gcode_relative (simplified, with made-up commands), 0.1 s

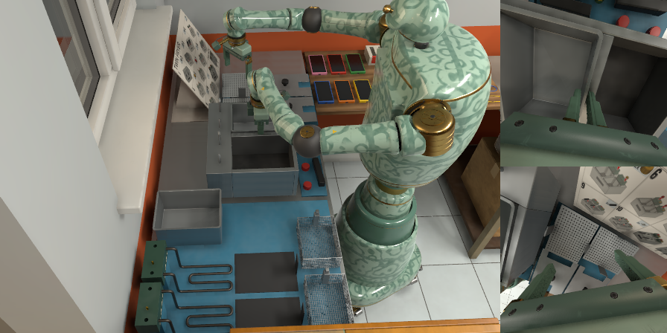R 587 -340 192, 0 0 -100, 70 -71 0, 110. L 496 -48 154, 0 -2 -100, -6 100 -2, 13. Base. Camera 490 1076 1226, 3 -66 -75, -100 -3 -1

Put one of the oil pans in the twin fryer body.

T2 G91 G1 X-0.2 Y-0.3 Z2.5 A0.0 B0.0 C0.0 S17.6
